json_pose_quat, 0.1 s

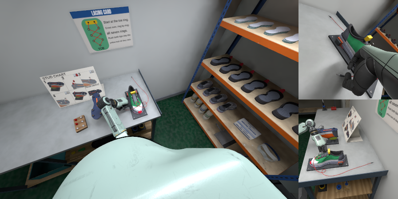R 627 -59 41, 1 0 -100, 33 -94 0, 3, tips 22 41 129, 24 72 131, 8 52 89, -13 49 79. Base. Camera 94 -35 822, 51 -28 -81, -48 -88 0
{"arm": {"position": [0.627, -0.059, 0.041], "rotation": [0.001, 0.986, 0.168, 0.007], "gripper": 0.003, "thumb": [0.022, 0.041, 0.129], "index": [0.024, 0.072, 0.131], "middle": [0.008, 0.052, 0.089], "ring": [-0.013, 0.049, 0.079]}, "base": [0.000, 0.000, 0.000]}

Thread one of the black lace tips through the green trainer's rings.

{"arm": {"position": [0.624, -0.058, 0.041], "rotation": [-0.001, 0.997, 0.073, 0.003], "middle": [0.008, 0.053, 0.089], "ring": [-0.013, 0.049, 0.080]}}
